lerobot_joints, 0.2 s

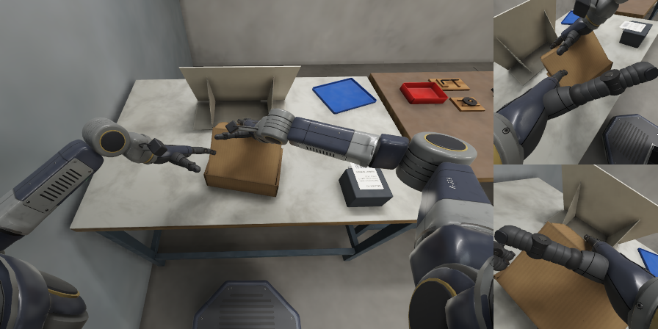R joints 24 71 -96 82 44 -51 69, 569 7 901, -3 24 -97, 99 14 1, 96, tips 123 3 33, 27 144 97, 4 153 102, -18 145 98, -40 124 84. L joints 68 63 -89 107 81 -67 15, 413 149 947, -33 -28 -90, -86 49 16, 96, tips 122 -2 32, 27 -143 97, 4 -153 102, -17 -145 97, -40 -123 85. Torso joints 610. Base. Head 0 55. Camera 105 2 1461, 57 0 -82, 0 -100 0
{"right_j1.pos": 23.8, "right_j2.pos": 71.5, "right_j3.pos": -96.3, "right_j4.pos": 82.0, "right_j5.pos": 44.3, "right_j6.pos": -50.9, "right_j7.pos": 68.9, "right_grip.pos": 100, "right_thumb_x.pos": 122.6, "right_thumb_y.pos": 3.1, "right_thumb_z.pos": 32.6, "right_index_x.pos": 26.8, "right_index_y.pos": 144.0, "right_index_z.pos": 96.6, "right_middle_x.pos": 3.9, "right_middle_y.pos": 153.0, "right_middle_z.pos": 102.1, "right_ring_x.pos": -17.9, "right_ring_y.pos": 144.6, "right_ring_z.pos": 97.7, "right_little_x.pos": -39.9, "right_little_y.pos": 123.8, "right_little_z.pos": 84.4, "left_j1.pos": 67.9, "left_j2.pos": 62.8, "left_j3.pos": -88.8, "left_j4.pos": 106.8, "left_j5.pos": 81.0, "left_j6.pos": -67.3, "left_j7.pos": 14.5, "left_grip.pos": 100, "left_thumb_x.pos": 122.3, "left_thumb_y.pos": -1.8, "left_thumb_z.pos": 32.2, "left_index_x.pos": 27.0, "left_index_y.pos": -143.3, "left_index_z.pos": 96.8, "left_middle_x.pos": 4.4, "left_middle_y.pos": -153.4, "left_middle_z.pos": 102.1, "left_ring_x.pos": -17.5, "left_ring_y.pos": -145.5, "left_ring_z.pos": 97.2, "left_little_x.pos": -40.2, "left_little_y.pos": -123.1, "left_little_z.pos": 84.7, "t1.pos": 610.3, "forward.pos": 0.0, "left.pos": 0.0, "turn_left.pos": 0.0, "pan.pos": -0.1, "tilt.pos": 55.0}

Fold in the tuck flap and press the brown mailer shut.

{"right_j1.pos": 23.9, "right_j2.pos": 74.5, "right_j3.pos": -93.4, "right_j4.pos": 79.3, "right_j5.pos": 58.8, "right_j6.pos": -53.8, "right_j7.pos": 60.8, "right_grip.pos": 100, "right_thumb_x.pos": 121.9, "right_thumb_y.pos": 0.1, "right_thumb_z.pos": 32.0, "right_index_x.pos": 26.8, "right_index_y.pos": 145.0, "right_index_z.pos": 94.7, "right_middle_x.pos": 4.4, "right_middle_y.pos": 153.0, "right_middle_z.pos": 102.4, "right_ring_x.pos": -17.9, "right_ring_y.pos": 144.6, "right_ring_z.pos": 97.7, "right_little_x.pos": -39.9, "right_little_y.pos": 123.8, "right_little_z.pos": 83.4, "left_j1.pos": 59.8, "left_j2.pos": 63.5, "left_j3.pos": -87.5, "left_j4.pos": 105.0, "left_j5.pos": 80.1, "left_j6.pos": -66.6, "left_j7.pos": 17.7, "left_grip.pos": 100, "left_thumb_x.pos": 121.9, "left_thumb_y.pos": -0.5, "left_thumb_z.pos": 31.3, "left_index_x.pos": 26.9, "left_index_y.pos": -143.4, "left_index_z.pos": 96.2, "left_middle_x.pos": 4.6, "left_middle_y.pos": -153.9, "left_middle_z.pos": 101.2, "left_ring_x.pos": -18.1, "left_ring_y.pos": -148.6, "left_ring_z.pos": 92.5, "left_little_x.pos": -40.3, "left_little_y.pos": -123.5, "left_little_z.pos": 84.3, "t1.pos": 610.4, "forward.pos": 0.1, "left.pos": 0.0, "turn_left.pos": 0.0, "pan.pos": -0.1, "tilt.pos": 55.0}
